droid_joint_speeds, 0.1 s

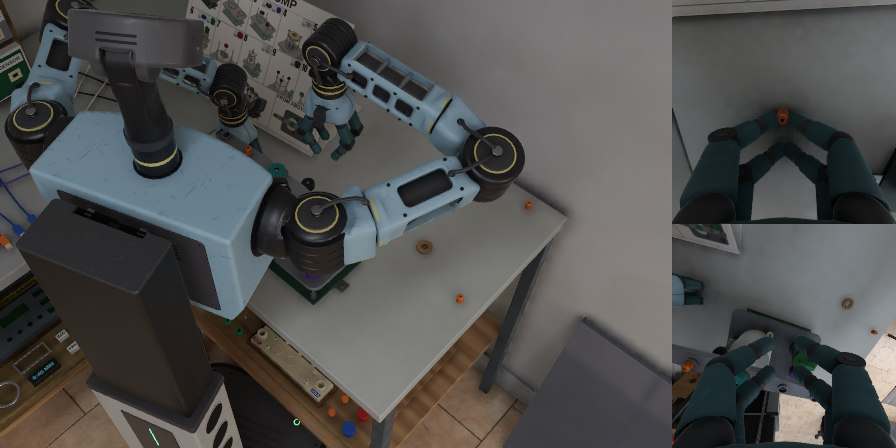R joints 93 48 -74 128 -77 103 -8, 345 -135 259, -1 0 -100, 0 -100 0, 19, tips 18 -17 131, 19 18 131, -19 18 131, -19 -18 131. L joints 92 33 -119 105 -96 63 -33, 422 115 19, 0 0 -100, -28 -96 0, 6, tips 19 9 130, 19 -13 130, -19 -4 130, -19 6 130. Torso joints 748. Base. Camera -469 -499 1230, 54 24 -81, 40 -92 0

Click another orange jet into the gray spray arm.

[0.00, 0.00, 0.00, 0.00, 0.00, 0.00, 0.00, 0.83, 0.000, 0.000, 0.000, 0.000, 0.000, 0.000, 0.000, 0.000, 0.000, 0.000, 0.000, 0.000, 0.00, 0.00, 0.00, 0.00, 0.00, 0.00, 0.00, 1.00, 0.000, 0.000, 0.000, 0.000, 0.000, 0.000, 0.000, 0.000, 0.000, 0.000, 0.000, 0.000, 0.000, 0.000, 0.000, 0.00]
